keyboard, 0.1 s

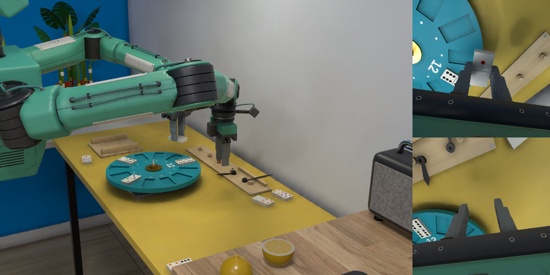R 48 586 1470, -1 100 0, 30 1 -95, 42. L -95 591 1691, 0 100 1, 57 0 82, 29. Base. Camera 1461, 0 33 94, 100 0 0

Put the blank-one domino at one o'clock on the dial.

R> d21 f2 s10 e9 L> d6 f1 s22 q4 x13
